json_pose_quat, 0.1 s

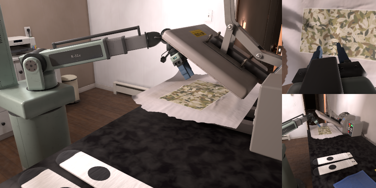R 464 -622 173, 8 -54 -84, -99 -16 0, 50. Camera -548 -1088 489, 75 56 -35, 60 -80 -2
{"arm": {"position": [0.464, -0.622, 0.173], "rotation": [0.185, 0.731, -0.621, 0.215], "gripper": 0.050}}

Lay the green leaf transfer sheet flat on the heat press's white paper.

{}
